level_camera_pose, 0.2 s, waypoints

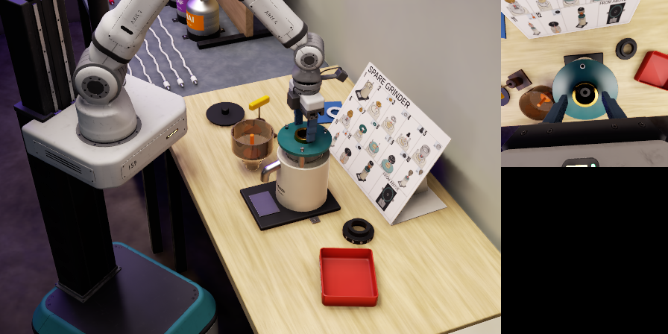R 137 1105 1459, 0 100 0, 35 0 -94, 65. Base. Camera 1343, 0 64 76, 100 0 0
R534776615500600500535500406065 B500500500

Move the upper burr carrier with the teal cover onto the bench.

R534779615500600500535500406065
